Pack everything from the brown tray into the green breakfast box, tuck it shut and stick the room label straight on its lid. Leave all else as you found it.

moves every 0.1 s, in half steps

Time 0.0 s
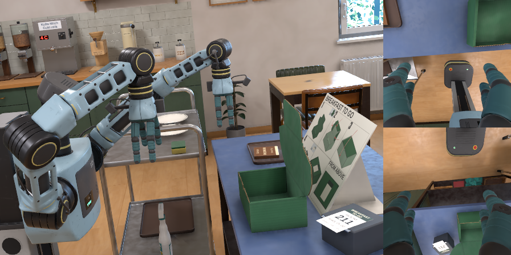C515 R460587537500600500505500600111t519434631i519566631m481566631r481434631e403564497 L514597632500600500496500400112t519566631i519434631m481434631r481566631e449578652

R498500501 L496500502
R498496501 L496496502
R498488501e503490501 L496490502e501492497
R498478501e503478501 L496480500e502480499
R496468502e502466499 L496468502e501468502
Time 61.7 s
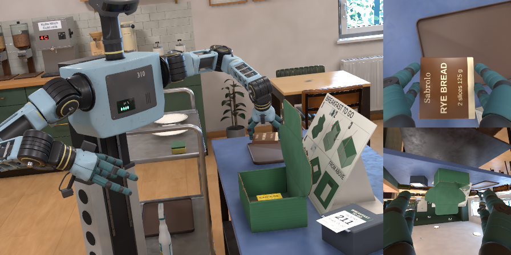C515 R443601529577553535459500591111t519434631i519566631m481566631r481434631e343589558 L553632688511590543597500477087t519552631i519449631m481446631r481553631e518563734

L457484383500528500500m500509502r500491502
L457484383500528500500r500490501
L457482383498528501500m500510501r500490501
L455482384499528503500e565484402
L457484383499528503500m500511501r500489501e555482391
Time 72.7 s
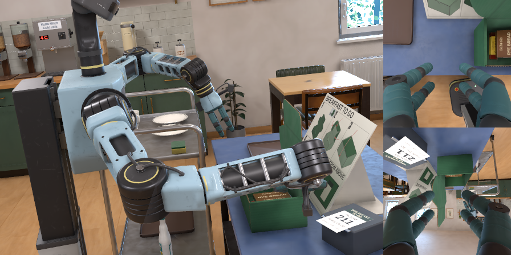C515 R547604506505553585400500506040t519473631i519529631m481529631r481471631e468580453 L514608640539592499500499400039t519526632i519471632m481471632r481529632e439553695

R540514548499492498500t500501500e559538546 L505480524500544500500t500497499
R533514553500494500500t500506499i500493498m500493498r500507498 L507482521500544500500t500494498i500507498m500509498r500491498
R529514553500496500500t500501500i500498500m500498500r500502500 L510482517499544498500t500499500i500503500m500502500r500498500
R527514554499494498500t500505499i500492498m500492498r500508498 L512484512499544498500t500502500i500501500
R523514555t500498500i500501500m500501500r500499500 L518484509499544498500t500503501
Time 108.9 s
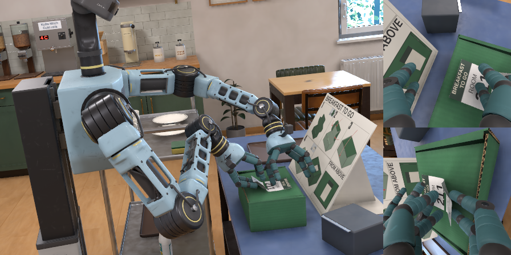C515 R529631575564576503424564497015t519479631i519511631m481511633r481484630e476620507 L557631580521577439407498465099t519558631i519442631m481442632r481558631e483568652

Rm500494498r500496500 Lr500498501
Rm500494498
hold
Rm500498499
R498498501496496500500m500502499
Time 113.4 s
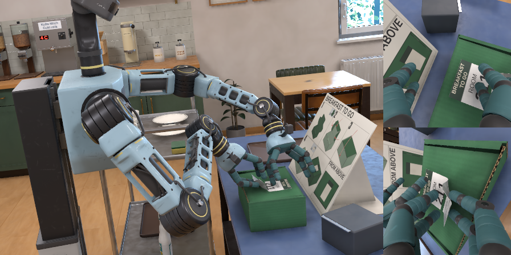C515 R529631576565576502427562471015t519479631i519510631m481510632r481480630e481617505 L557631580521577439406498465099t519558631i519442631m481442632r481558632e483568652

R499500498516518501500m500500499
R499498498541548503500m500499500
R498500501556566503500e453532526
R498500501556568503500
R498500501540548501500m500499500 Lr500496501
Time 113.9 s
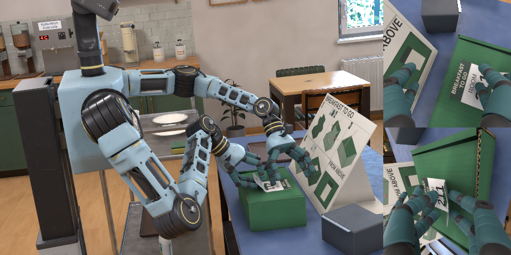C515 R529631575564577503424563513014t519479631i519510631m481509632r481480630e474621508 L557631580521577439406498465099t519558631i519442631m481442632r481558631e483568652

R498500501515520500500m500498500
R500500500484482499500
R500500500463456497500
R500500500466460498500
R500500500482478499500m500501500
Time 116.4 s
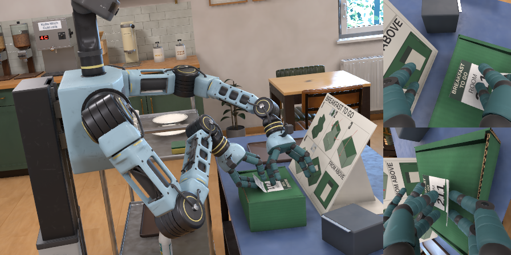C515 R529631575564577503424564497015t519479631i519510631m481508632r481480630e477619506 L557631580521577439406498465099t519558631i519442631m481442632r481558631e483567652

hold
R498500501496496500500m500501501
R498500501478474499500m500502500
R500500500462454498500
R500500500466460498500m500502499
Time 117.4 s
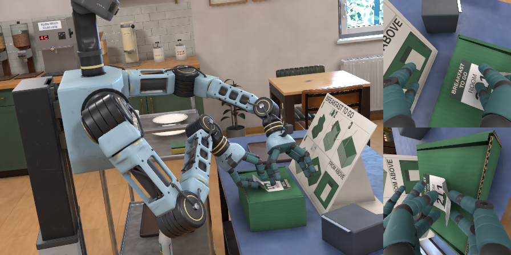C515 R529631575564577503423564499014t519479631i519509631m481510632r481480630e476620507 L557631580521577439406498465099t519558631i519442631m481442632r481558631e483568652

R500500500540548501500m500499500
R498500501515520500500m500499500 Lr500496501
R498500501484480499500
R500500500462454498500i500500499
R499500498466458498500
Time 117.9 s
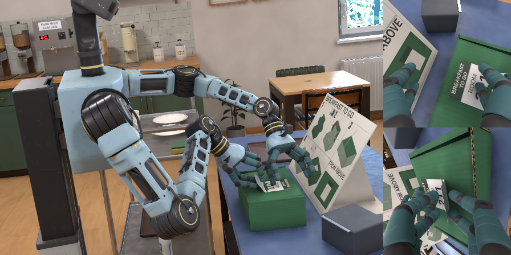C515 R529631576564577503424564509015t519479631i519510631m481508632r481480630e475620507 L557631580521577439406498465099t519558631i519442631m481442632r481558631e483568652

Rm500501500
Rm500502500
Rm500503500
Rm500503500
R500500500496496500500
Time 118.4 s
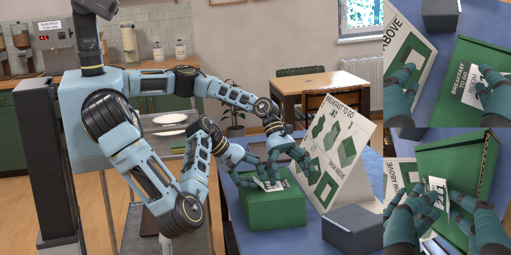C515 R529631575564577503424564497015t519479631i519510630m481510632r481480630e477619506 L557631580521577439406498465099t519558631i519442631m481442632r481558631e483568652

R500500500482480499500m500501500
R500500500466460498500m500498500
R499498498460452499500m500496500
R499500498462456500500
R499500498476472500500m500497500
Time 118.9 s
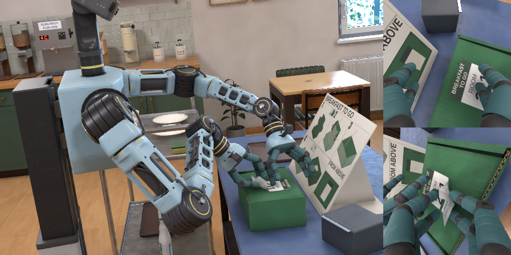C515 R529631576564577502429560463015t519479631i519510631m481508632r481480630e482615504 L557631580521577439406498465099t519558631i519442631m481442632r481558631e483568652

Rm500500501 Lr500495501
R497498499497496499500m500501500
Rm500502500
hold
R500500500
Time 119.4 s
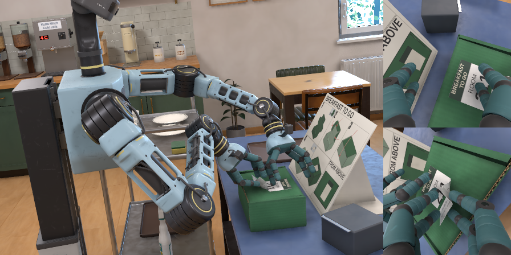C515 R529631575564576503432559456015t519479631i519510631m481508632r481480630e483615503 L557631579521577439406498465099t519558631i519442631m481442632r481558631e483568652

hold
hold
hold
R498498501e495504504
R494494501
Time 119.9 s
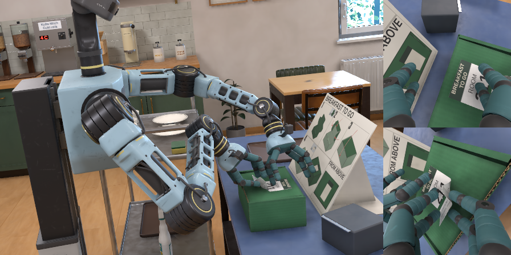C515 R529631575564576503432559456015t519479631i519510631m481509632r481480630e483615503 L557631579521577439406498465099t519558631i519442631m481442632r481558631e483568652

R491492500
R489490501
R491490500 Lr500496502
R491488500m500501500r500499501
R491488500
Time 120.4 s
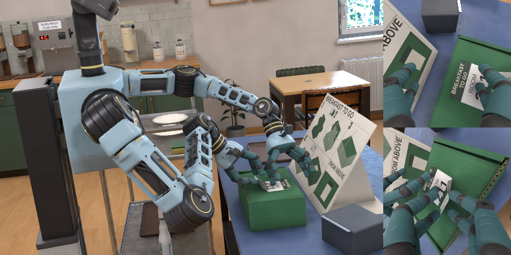C515 R528629575564576503432559456015t519479631i519510631m481509632r481480630e482615504 L557631580521577439406498465099t519558631i519442631m481442632r481558631e483568652

R489488501
R489490501m500501499
R490490498m500501499
R492490497i500501500
Lr500495501
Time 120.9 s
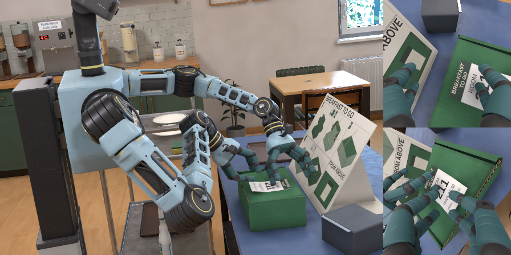C515 R525626575564576503432559456015t519479631i519510631m481510631r481479631e483615504 L557631580521577439406498465099t519558631i519442631m481442632r481558631e483568652

Rm500501500
R498500501
R498500501
hold
R497494499 L499504498504502494500
R490478493 L499486498510502493500
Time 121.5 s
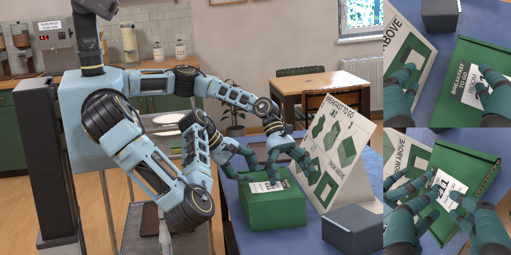C515 R525625575564576503432559456016t519479631i519511631m481511631r481479631e483615505 L557631579521577440406498465099t519558631i519442631m481442632r481558631e483567652

R487464482 L503470497518504492500
R495466456 L505464496526508490500r500497501
R507478430 L503472492533510491500r500502499
R520488416e485488425 L502482490538510491500r500504499
R529490411e481486421 L507486490538508491500
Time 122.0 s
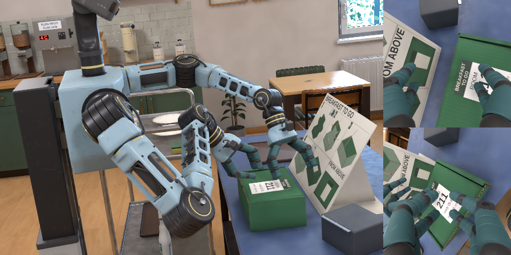C515 R526620563564577503432559456016t519479631i519511631m481511631r481479631e482613496 L558626579523587457405512472099t519558631i519442631m481442632r481557631e485558647

R537492414 L507490492538510491500
R544490418 L506492493538510491500
R547490421 L504494494540510490500e508474432
R547490421 L503494492538508491500
R547488421 L504494494538508491500
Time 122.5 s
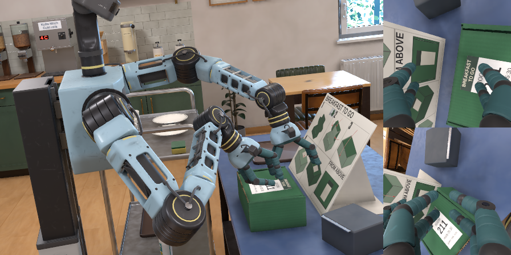C515 R537618544564577503432559456016t519479631i519511631m481511631r481479631e478607478 L560625577527595483404524485099t519558631i519442631m481442632r481558631e487552634

R547488421 L504500494538508491500
R548488423e477464447 L502510495534508493500
R544490429e477468455 L501520497526506495500e501524455
R527492454e486480474 L499526498516504497500
R510496480 L496526502
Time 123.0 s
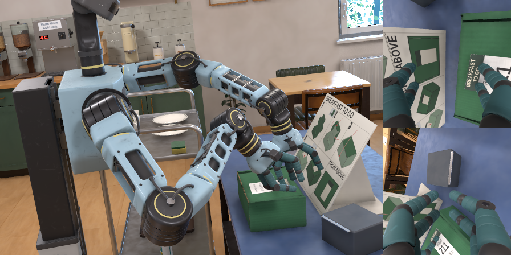C515 R546616529564577503432559456016t519479631i519511631m481511631r481479631e473599466 L561629576530595501405530496099t519558631i519442631m481442632r481558631e487553623

R501498497 L496518502
L496512502
L497512503t500501500
hold
Lt500502500r500502500
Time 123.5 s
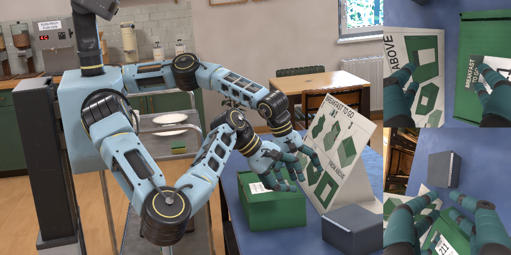C515 R547616528564576503432559456016t519479631i519511631m481511631r481479631e473599466 L561629576529596502404529495098t519557631i519442631m481442632r481556631e487555621

hold
Lt500503500r500503500
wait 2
Lr500504499
R498500505 Lt500504499
hold
Lr500504499
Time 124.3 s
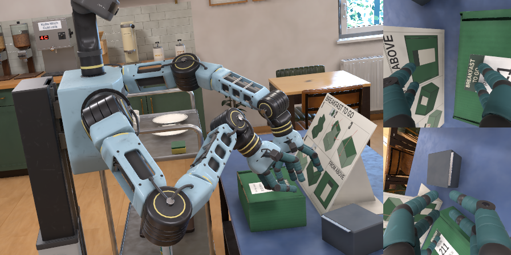C515 R547616529564576503432559456016t519479631i519511631m481511631r481479631e473599466 L561629577529596502404529495099t519557631i519442631m481442632r481557631e487555622

Lt500504499
Lr500504499
Lt500504499
L492502502
L481488502t500505499r500504499
R498498501 L462484500
L443488500t500501500r500499500
L443504500t500497501
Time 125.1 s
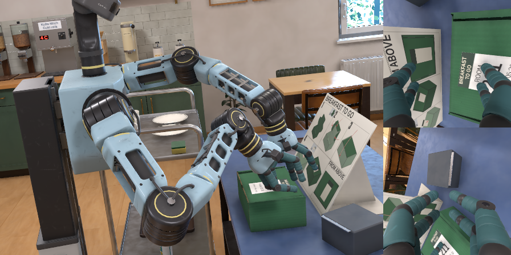C515 R547616529564577503432559456016t519479631i519511631m481511631r481479631e473599466 L556628577531595502405531496103t519562630i519442631m481442632r481561630e487549626

L463520502r500498501
L486522502r500498501
L496516502
Lr500499500
hold
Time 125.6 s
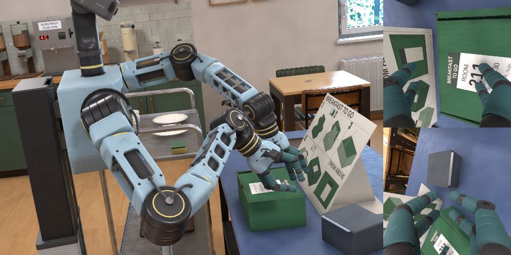C515 R546616529564576503432559456016t519479631i519511631m481511631r481479631e473599466 L551629577529596501405529496099t519558631i519442631m481442632r481558631e487548628

L494502501
L483488501
L465484501t500501499
L443488500
L443504500
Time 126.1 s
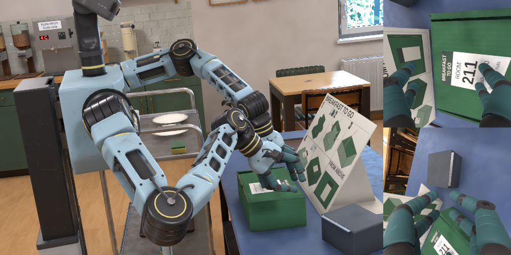C515 R547616529564577503432559456016t519479631i519511631m481511631r481479631e473599466 L546628576531595502405531496099t519558631i519442631m481442632r481558631e486544631

L463520502
L486524502
hold
hold
Lr500502500
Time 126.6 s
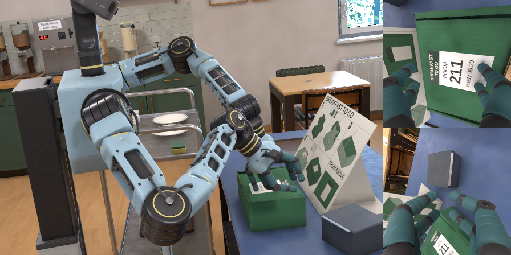C515 R546616529564576503432559456016t519479631i519511631m481511631r481479631e473599466 L542630576529596502405529496098t519556631i519442631m481442632r481556631e486543631

Lt500502500
Lr500503500
Lt500503501
Rt500502500i500502501m500503500r500502500 Lt500504500r500504500
R499492498t500490500i500520500m500520500r500490500 L499492503
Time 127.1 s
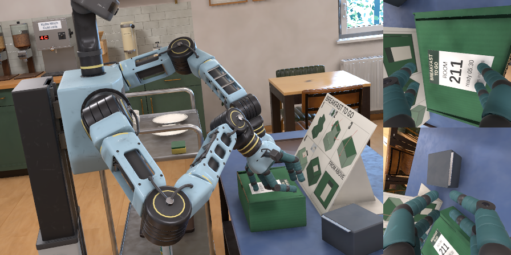C515 R546616529564576503432559456016t519479631i519512631m481513631r481480631e473599466 L542630576529596501404529495098t519556632i519442631m481442632r481558631e486544632

R503480492t500478500i500531500m500531500r500478500 L498466505r500503499
R503470488t500469500i500538500m500538500r500468500 L495438518495500494500
R502464486 L487420535489500496500t500499500r500499500
R500464487m500516499 L480420556483500497500e469450585
R503464488 L476426571478500499500e459458603
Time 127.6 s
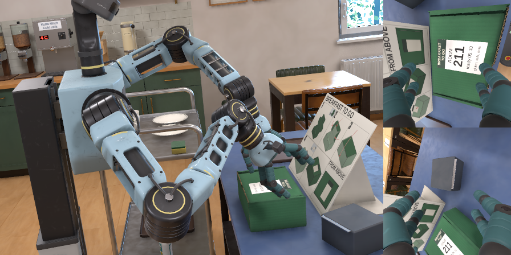C515 R548610526564576503432559457087t519448631i519551632m481552632r481448631e474597465 L540616583532595494405531493100t519559631i519442631m481442632r481559631e482535641

R505466487 L473432581473500499500
R505466487 L472434583473500499500
R504466485 L472434583474500501500
R503466483 L472434583474500501500
R503474488 L477448566480500500500
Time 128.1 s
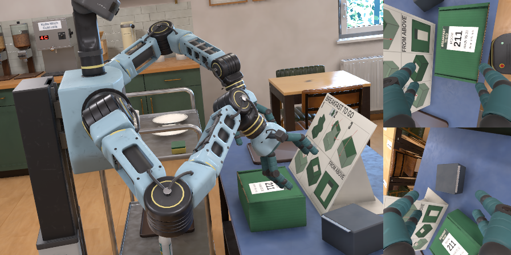C515 R549602522564576503432559456089t519447631i519553631m481553631r481447631e475593463 L534601601533591475406530487100t519558631i519442631m481442632r481558631e468531668

R501484493 L486470537
L495490513496500502500
R499500498
hold
hold
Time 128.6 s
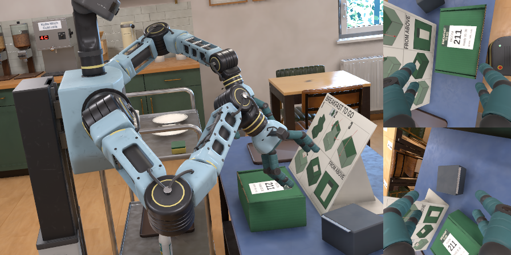C515 R550601521564577503432559456089t519447631i519553631m481553631r481447631e476592463 L534599603532591472405529486100t519558631i519442631m481442632r481558631e464532673

hold
hold
R496498500
hold
hold
hold
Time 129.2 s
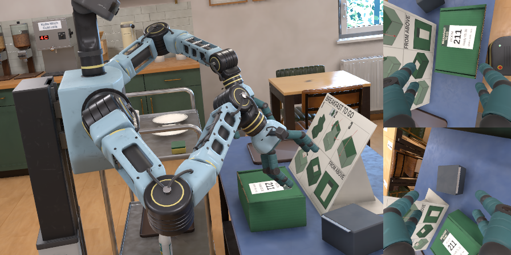C515 R549601521564577503432559456089t519447631i519553631m481553631r481447631e476592463 L533599604532591473405529486100t519558631i519442631m481442632r481558631e464532673

L496498502
hold
hold
hold
hold
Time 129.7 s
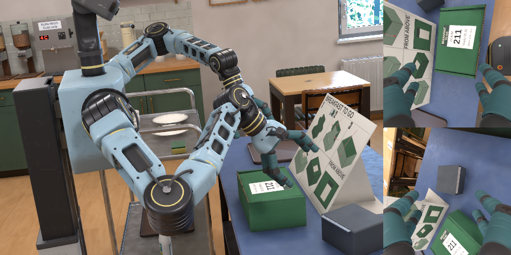C515 R549601521564577503432559456089t519447631i519553631m481553631r481447631e476592463 L533599604532591473405529486100t519558631i519442631m481442632r481558631e464532673

done
